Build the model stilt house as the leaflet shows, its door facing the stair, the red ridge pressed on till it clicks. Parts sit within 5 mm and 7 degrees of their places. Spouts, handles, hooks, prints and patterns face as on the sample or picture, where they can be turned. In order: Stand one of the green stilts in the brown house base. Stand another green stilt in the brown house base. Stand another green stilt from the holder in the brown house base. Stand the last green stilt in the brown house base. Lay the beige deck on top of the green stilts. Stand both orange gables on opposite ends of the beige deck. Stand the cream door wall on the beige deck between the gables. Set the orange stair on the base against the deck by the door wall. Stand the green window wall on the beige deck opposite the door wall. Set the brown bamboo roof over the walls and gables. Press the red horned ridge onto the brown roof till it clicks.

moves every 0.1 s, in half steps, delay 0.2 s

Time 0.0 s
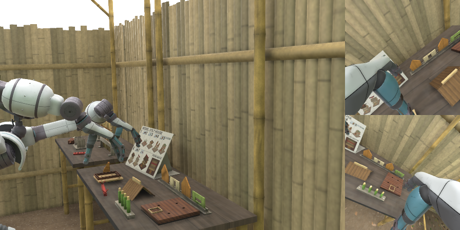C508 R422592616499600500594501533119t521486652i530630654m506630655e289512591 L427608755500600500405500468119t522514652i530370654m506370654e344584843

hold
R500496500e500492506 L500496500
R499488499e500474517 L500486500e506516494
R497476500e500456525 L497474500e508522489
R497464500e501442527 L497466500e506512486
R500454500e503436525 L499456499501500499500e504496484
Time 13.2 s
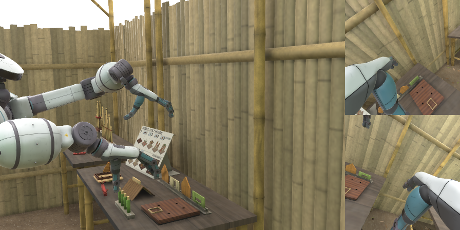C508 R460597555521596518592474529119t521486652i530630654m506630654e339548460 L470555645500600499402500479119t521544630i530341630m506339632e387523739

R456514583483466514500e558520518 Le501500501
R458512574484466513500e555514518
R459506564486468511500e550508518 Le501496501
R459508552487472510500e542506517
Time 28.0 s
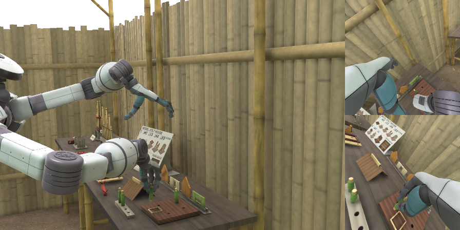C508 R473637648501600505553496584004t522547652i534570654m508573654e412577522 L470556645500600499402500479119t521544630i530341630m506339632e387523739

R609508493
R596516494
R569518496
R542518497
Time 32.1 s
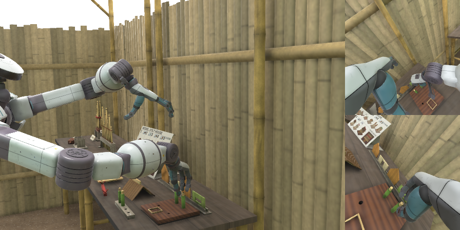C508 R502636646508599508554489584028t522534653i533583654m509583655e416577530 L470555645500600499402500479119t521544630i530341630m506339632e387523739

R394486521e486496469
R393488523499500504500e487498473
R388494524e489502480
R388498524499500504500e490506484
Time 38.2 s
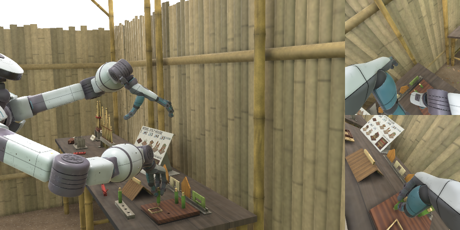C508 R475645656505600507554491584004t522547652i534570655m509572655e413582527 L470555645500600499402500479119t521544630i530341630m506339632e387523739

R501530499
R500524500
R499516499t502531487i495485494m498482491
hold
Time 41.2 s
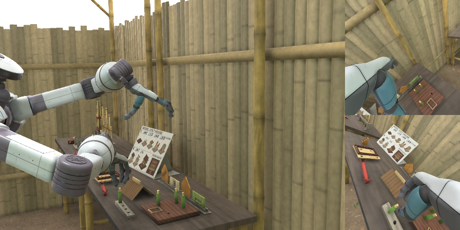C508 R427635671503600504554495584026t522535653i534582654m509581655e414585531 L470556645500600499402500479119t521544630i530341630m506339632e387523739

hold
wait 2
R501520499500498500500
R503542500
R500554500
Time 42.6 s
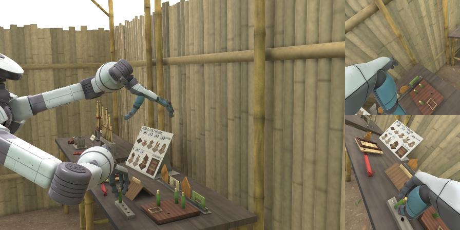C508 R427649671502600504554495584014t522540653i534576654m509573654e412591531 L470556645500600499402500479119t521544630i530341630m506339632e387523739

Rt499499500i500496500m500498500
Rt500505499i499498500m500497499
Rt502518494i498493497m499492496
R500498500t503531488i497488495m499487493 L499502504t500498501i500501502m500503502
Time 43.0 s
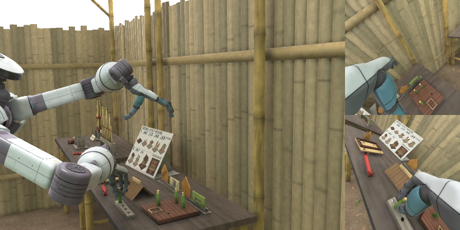C508 R428649671502600504554495584010t522541654i534573655m509571655e412591531 L470556645500600499402500479119t521544630i530341630m506339632e387523739

R500482500t504533486i497485494m499485492 L490514518t500495504i500505505m500506505
R504466499i497483493 L479526538500498500500t500495504m500506505
R516462490t503530487i497482493 L466540559500496500500t500495504i500505505m500505505
R533466479m499488494 L456552575t500496505i500504504m500503503e455530574
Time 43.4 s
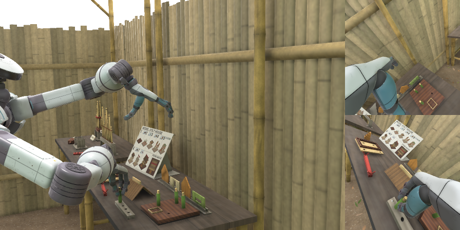C508 R428646671502600505554495584004t523546652i534574654m509567653e412589531 L469558648500600500402500479119t521541632i530343634m506343635e385525743

R558470465 L452558582499496501500t500495503i500503502m500502501e445530581
R576476452 L453556583t500500499i500501501m500501501e444530574
R588480443 L453556581501496501500t500499501i500502501e441532571
R589486442i495479492m499495498 L452558582501496501500t500492505i500506504m500504502e436534569
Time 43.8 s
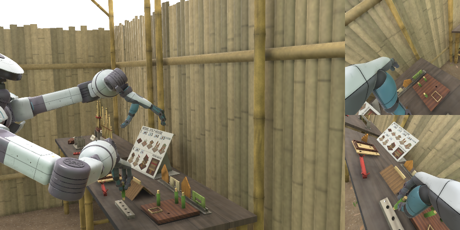C508 R436640665502600504554495584002t523547652i535574655m509565652e412583525 L460568663501600499403501476119t521536637i530348638m506348639e374532759

R588492441m500497499 L452560585500496503500t500501501i500500501m500501500e432536568
R586494442 L452560585500496503500i500498499m500499500e428538567
R590490443t503529488i496476491m500496499 L453556583499494501500t500505498e425532561
R589498442 L452558582e422528555
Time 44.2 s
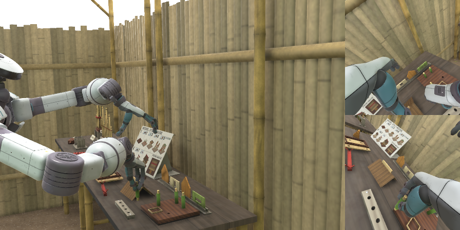C508 R455637653502600505554495584000t522549652i534575655m508561651e409577518 L450581681500600499404500474119t521534639i530350640m506349640e359539774

R590502441500502500500 L452558582501496501500
R588504443t505528487i493480493m499490495 L453558583501496501500
R581512448 L453558583499496501500
R572516453500500500500m500488494 L452558585499496501500e405522544
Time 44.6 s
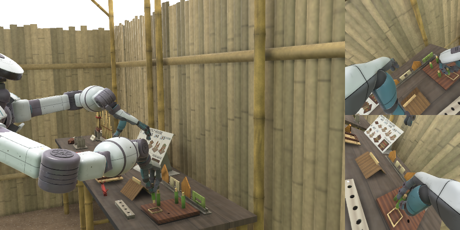C508 R474636641502600505554495584000t523558649i537569654m507563652e408575515 L440593699500600499404500470119t521537638i530348638m506347640e342546786

R552520467t502520490i496485494 L451558583500496500500e408518535
R530520482 L452556582501494501500e407518534
R511516492 L452558582e405518530
R506506497 L453558583500496500500e405514524
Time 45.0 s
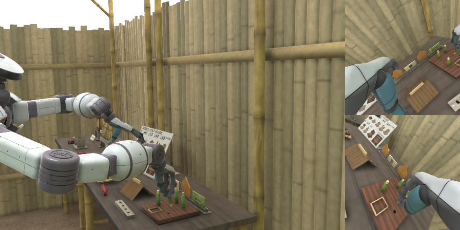C508 R487640632501600505554495584000t523559649i535569654m506562652e408576516 L430605716500600499405500468119t521537638i530348638m506347640e322551794

R501504499 L451560583500496500500
L452556582500496500500
L453556583500494500500
L453558583
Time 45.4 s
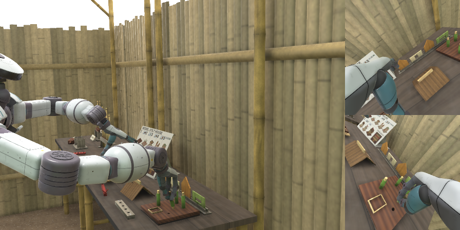C508 R489641632502600505554495584000t523560649i536568654m506562652e408577516 L420617734500600499406499465119t521537638i530348638m506347640e302554799

L452560582500496500500
L452560582499496501500
L453560581500494500500
L455562579
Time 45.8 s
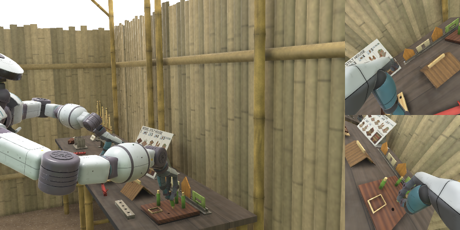C508 R488641632502600505554495584000t523560648i536568654m506562652e408577516 L410630751500600499408499462119t521537638i530348638m506347640e284555800

L458564574500496500500
L463562565
L473552547500498500500
L483538528
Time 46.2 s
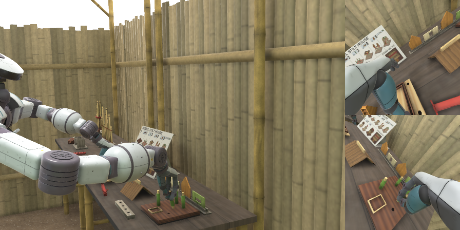C508 R488641632502600505554495584000t523561648i536568654m506562652e408577516 L400643767499600498409499459119t521537638i530348638m506347640e272554799

L492522511
L499508504501498501500
hold
hold
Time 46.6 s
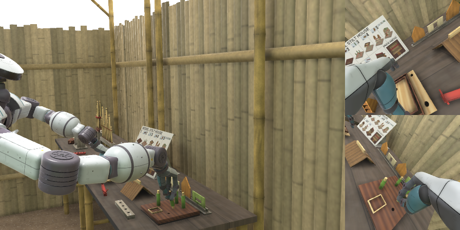C508 R488641632502600505554495584000t523561648i536568654m506562652e408577516 L397650773499600498409499459119t521537638i530348638m506347640e271554799

R499500499496500504500
R497500497490500507500
R496498496486500509500
R496500496486500509500 L500500500
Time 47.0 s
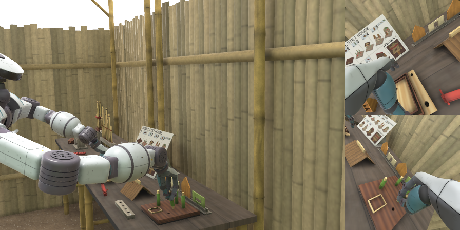C508 R488641631500600503554498584000t523561648i536568654m506562652e409576517 L397650773499600499409498458119t521537638i530348638m506347640e271554799

R496500496487500510500e514484520
R496500496487500510500
R499498496486500509500
R496502496486500509500
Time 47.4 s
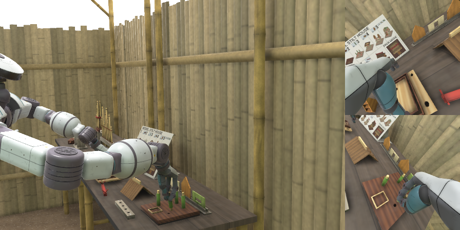C508 R487641630493600493554509584000t523561648i536568654m506562652e412573521 L397650773499600499409498458119t521537638i530348638m506347640e271554799

R497498497489500508500
R497496497492500506500
R500500497494500503500
hold
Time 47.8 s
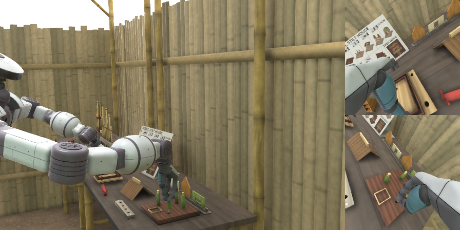C508 R486641629487598485553520583000t523561648i536568654m506562652e414571524 L397650773499600499409498458119t521537638i530348638m506347640e271554799

hold
hold
R499502501499500501500
R499506501
R500510500499502501500
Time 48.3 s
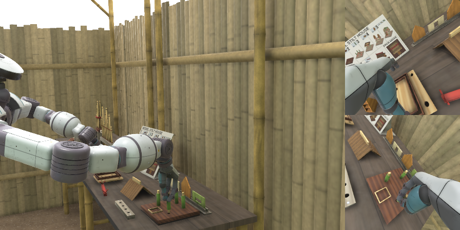C508 R486641628487598483553522582000t523561648i536568654m506562652e415571525 L397650773499600499409498458119t521537638i530348638m506347640e271554799

R500514497
R500512500
R499514499
R500500500
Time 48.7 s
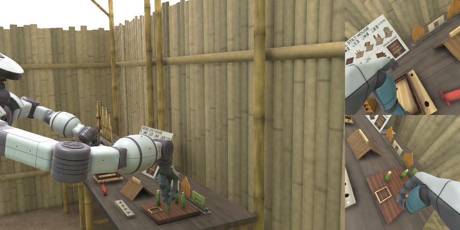C508 R486643628486597482553523581000t523561648i536567654m506562652e415572526 L397650773499600499409498458119t521537638i530348638m506347640e271554799

hold
hold
Ri495486494
hold
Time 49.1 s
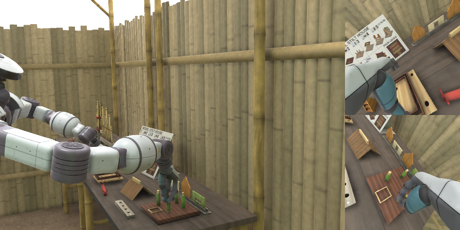C508 R486643628486597482553523582000t523561648i536567654m506562652e415572526 L397650773499600499409498458119t521537638i530348638m506347640e271554799

hold
hold
R500498500
R499498501
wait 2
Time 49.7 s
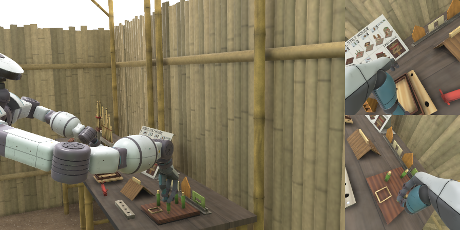C508 R486643628485597482553523581000t523561648i536568654m506562652e415572526 L397650773499600499409498458119t521537638i530348638m506347640e271554799

R500502500
R500504500
R500506500
R500510500
R500514500
R500516500
R501516499
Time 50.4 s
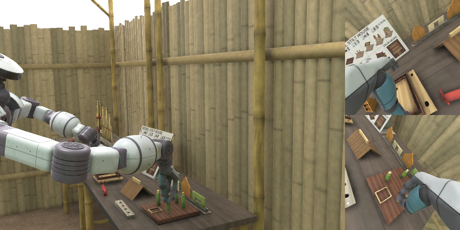C508 R486643629486597482553523582000t523560648i535567654m506562652e415572526 L397650773499600499409499458119t521537638i530348638m506347640e271554799

R500518497
R500500500500500500500
hold
hold
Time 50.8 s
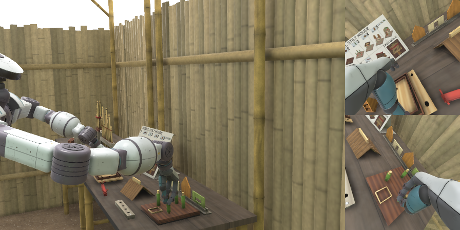C508 R486645629486597483553522582000t523560648i535567654m506561652e415573526 L397650773499600499409498458119t521537638i530348638m506347640e271554799

R500496500
hold
hold
R500504500
R499512499
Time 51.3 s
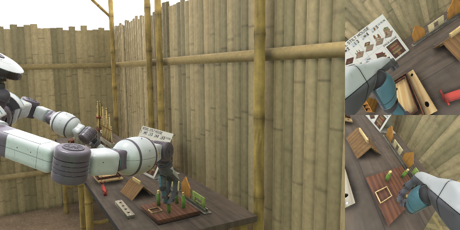C508 R486645629486597482553523582000t523561648i535567654m506562652e415573526 L397650773499600499409498458119t521537638i530348638m506347640e271554799

R499520499
R499526499499500501500
R500524497
R500518497
hold
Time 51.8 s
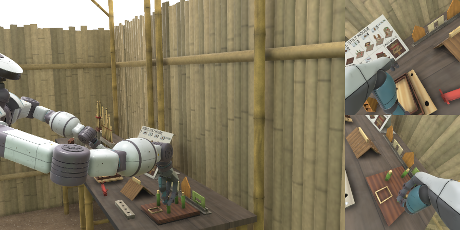C508 R486647629486598483553522582000t523561648i535567654m506561652e415574526 L397650773499600499409499458119t521537638i530348638m506347640e271554799

hold
hold
R499518499
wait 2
R500510497
R500502497
R499502499
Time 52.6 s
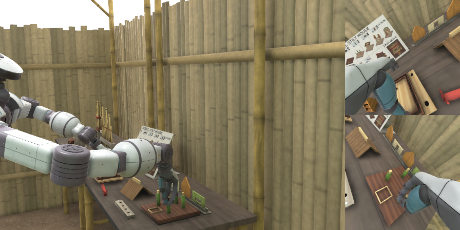C508 R486647629486598483554522582000t523561648i535567654m506561652e415574526 L397650773499600499409499458119t521537638i530348638m506347640e271554799

R499500499
hold
hold
hold
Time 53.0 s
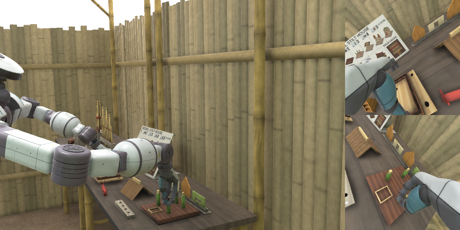C508 R486646629486597482553523582000t523561648i535567654m506562652e415574526 L397650773499600499409498458119t521537638i530348638m506347640e271554799

Rt505517492i497495498m501493496
Rt525524489i502520503m502506504
Rt544535479i506562498m501554512
Rt550544466i506589479m501604492
Rt532544457i502582465m499610472
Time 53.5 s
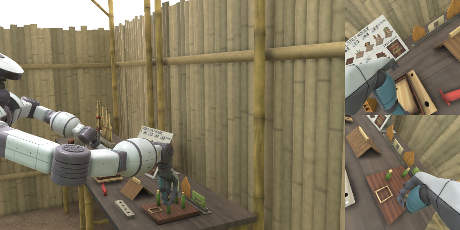C508 R486646628486597482553523581000t534568647i539581656m507567655e415574526 L397650773499600499409499458119t521537638i530348638m506347640e271554799

Rt508537460i497547470m499567469
Rt498523474i495520483m498525480
Rt495510489i496504497m498503497
Rt499495506i499494507m499476515
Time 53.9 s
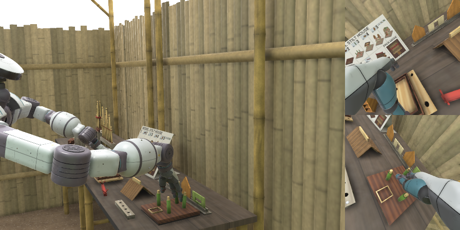C508 R486646629485597482553523582033t578622597i540671625m508680635e415574526 L397650773499600499409498458119t521537638i530348638m506347640e271554799

Rt494485517i501476520m500406518
Rt484477522i503472521m501373473
Rt472476517i502478515m500401431
Ri501487507m501460432
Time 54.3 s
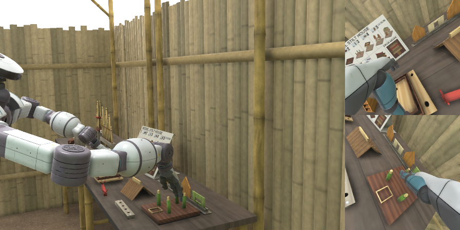C508 R486646629486597482553523582002t571617604i539659637m507619656e415574526 L397650773499600499409498458119t521537638i530348638m506347640e271554799

Rt487493503i500489505
Rt496496501m500501491
Rm500500497
R501490501501500499500
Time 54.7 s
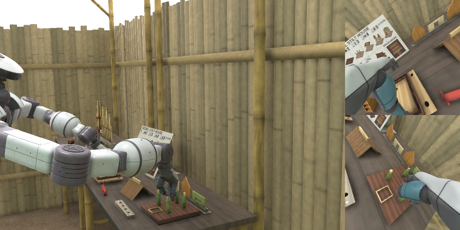C508 R486646628486597482553523581000t545599617i540639648m507550582e415574526 L397650773499600499409498458119t521537638i530348638m506347640e271554799

R501468501503500497500m500500499
R501450504508500494500e494480480
R501446507516500487500
R503456508521498484500
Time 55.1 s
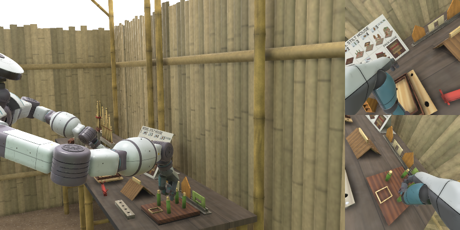C508 R486642629487598484554521582000t545596617i540636650m507550580e414572524 L397650773499600499409498458119t521537638i530348638m506347640e271554799

R503470508523498483500
R504482507521500484500
R503492506516500490500
R501498504510500496500
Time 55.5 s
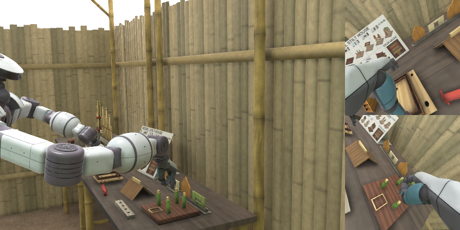C508 R487634631498600498554503584000t545596617i540636650m507550580e410573517 L397650773499600499409498458119t521537638i530348638m506347640e271554799

R500498503506500497500
hold
hold
R500502500
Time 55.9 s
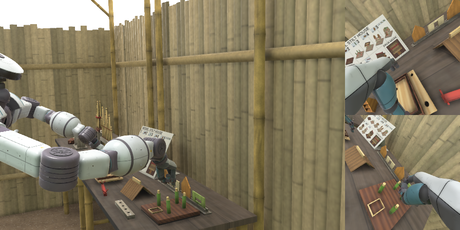C508 R488633632502600504554495584000t545596617i540636650m507550580e409574515 L397650773499600499409498458119t521537638i530348638m506347640e271554799

hold
hold
Rt500497502i499500500m500500501
Rt498480520i498498502m500499515
Rt492451535i496496503m500513549
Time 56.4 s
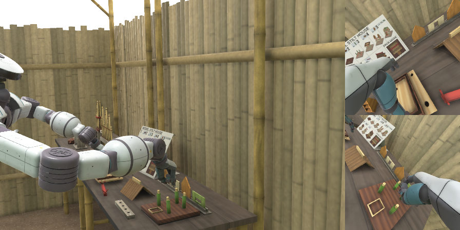C508 R488633632502600504554495584000t545596617i540636650m507550580e409574515 L397650773499600499409498458119t521537638i530348638m506347640e271554799

Rt486409533i495494503m501552568
Rt484421518i495495502m502577555
Rt485447503m502566525
Rt490472496i499498502
